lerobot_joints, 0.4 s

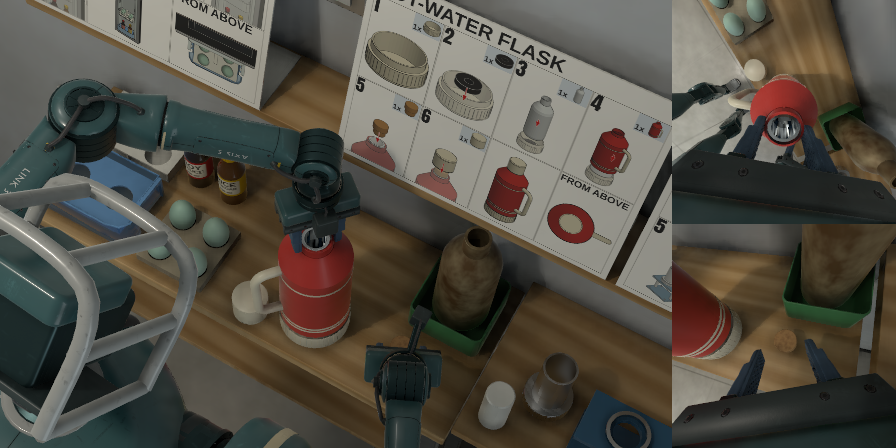R joints 6 29 -25 98 -152 54 0, 487 -196 72, 55 25 -80, 44 -90 1, 57. L joints 91 3 -102 70 -85 79 115, 501 -32 259, 1 1 -100, 76 -65 0, 50. Torso joints 506. Base. Camera -223 -440 1665, 46 24 -85, 50 -87 3
{"right_j1.pos": 6.3, "right_j2.pos": 28.8, "right_j3.pos": -25.0, "right_j4.pos": 98.2, "right_j5.pos": -152.0, "right_j6.pos": 54.1, "right_j7.pos": 0.0, "right_grip.pos": 52, "left_j1.pos": 91.2, "left_j2.pos": 3.4, "left_j3.pos": -102.4, "left_j4.pos": 70.0, "left_j5.pos": -85.2, "left_j6.pos": 79.0, "left_j7.pos": 115.3, "left_grip.pos": 46, "t1.pos": 505.8, "forward.pos": 0.0, "left.pos": 0.0, "turn_left.pos": 0.0}

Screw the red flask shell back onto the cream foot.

{"right_j1.pos": 6.5, "right_j2.pos": 28.7, "right_j3.pos": -25.1, "right_j4.pos": 97.8, "right_j5.pos": -151.9, "right_j6.pos": 54.1, "right_j7.pos": -0.1, "right_grip.pos": 52, "left_j1.pos": 90.0, "left_j2.pos": 3.1, "left_j3.pos": -102.7, "left_j4.pos": 69.2, "left_j5.pos": -86.0, "left_j6.pos": 78.3, "left_j7.pos": 103.5, "left_grip.pos": 35, "t1.pos": 505.6, "forward.pos": 0.0, "left.pos": 0.0, "turn_left.pos": 0.0}
